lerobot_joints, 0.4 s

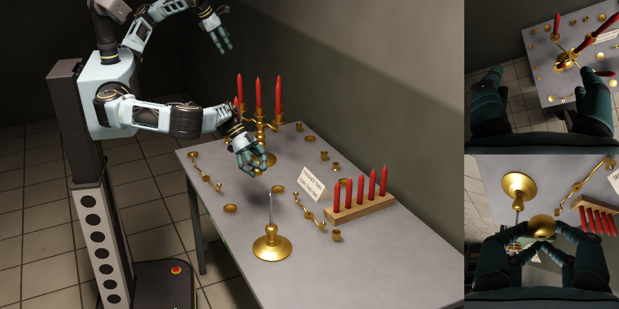R joints 93 40 -112 110 50 -94 35, 518 -241 987, 43 -51 -75, 76 65 0, 32, tips 18 -23 130, 19 25 131, -19 5 130, -19 -4 130. L joints 149 70 -117 115 97 -92 130, 462 320 1260, 45 10 -89, 0 -99 -11, 112, tips 19 66 131, 19 -66 131, -19 -66 131, -19 66 131. Torso joints 764. Base. Camera 366 -1599 1828, 4 87 -50, 99 -9 -7
{"right_j1.pos": 93.3, "right_j2.pos": 39.5, "right_j3.pos": -111.8, "right_j4.pos": 109.8, "right_j5.pos": 50.2, "right_j6.pos": -93.9, "right_j7.pos": 35.3, "right_grip.pos": 28, "right_thumb_x.pos": 18.4, "right_thumb_y.pos": -23.1, "right_thumb_z.pos": 129.9, "right_index_x.pos": 18.6, "right_index_y.pos": 24.7, "right_index_z.pos": 131.3, "right_middle_x.pos": -18.6, "right_middle_y.pos": 4.7, "right_middle_z.pos": 129.9, "right_ring_x.pos": -18.6, "right_ring_y.pos": -4.5, "right_ring_z.pos": 129.6, "left_j1.pos": 149.1, "left_j2.pos": 69.6, "left_j3.pos": -116.9, "left_j4.pos": 115.3, "left_j5.pos": 96.8, "left_j6.pos": -92.3, "left_j7.pos": 130.0, "left_grip.pos": 100, "left_thumb_x.pos": 18.6, "left_thumb_y.pos": 66.1, "left_thumb_z.pos": 131.1, "left_index_x.pos": 18.6, "left_index_y.pos": -66.1, "left_index_z.pos": 131.0, "left_middle_x.pos": -18.6, "left_middle_y.pos": -66.1, "left_middle_z.pos": 131.0, "left_ring_x.pos": -18.6, "left_ring_y.pos": 66.1, "left_ring_z.pos": 131.0, "t1.pos": 764.5, "forward.pos": 0.0, "left.pos": 0.0, "turn_left.pos": 0.0}

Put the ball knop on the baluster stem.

{"right_j1.pos": 101.1, "right_j2.pos": 57.7, "right_j3.pos": -110.8, "right_j4.pos": 113.0, "right_j5.pos": 50.6, "right_j6.pos": -89.8, "right_j7.pos": 18.8, "right_grip.pos": 15, "right_thumb_x.pos": 18.4, "right_thumb_y.pos": 5.9, "right_thumb_z.pos": 116.0, "right_index_x.pos": 18.6, "right_index_y.pos": -20.9, "right_index_z.pos": 103.8, "right_middle_x.pos": -18.6, "right_middle_y.pos": -32.4, "right_middle_z.pos": 97.5, "right_ring_x.pos": -18.6, "right_ring_y.pos": 32.0, "right_ring_z.pos": 98.0, "left_j1.pos": 148.8, "left_j2.pos": 70.1, "left_j3.pos": -117.2, "left_j4.pos": 116.0, "left_j5.pos": 96.3, "left_j6.pos": -91.9, "left_j7.pos": 130.3, "left_grip.pos": 100, "left_thumb_x.pos": 18.6, "left_thumb_y.pos": 66.1, "left_thumb_z.pos": 131.1, "left_index_x.pos": 18.6, "left_index_y.pos": -66.1, "left_index_z.pos": 131.0, "left_middle_x.pos": -18.6, "left_middle_y.pos": -66.1, "left_middle_z.pos": 131.0, "left_ring_x.pos": -18.6, "left_ring_y.pos": 66.1, "left_ring_z.pos": 131.0, "t1.pos": 769.4, "forward.pos": 0.1, "left.pos": 0.0, "turn_left.pos": 0.0}
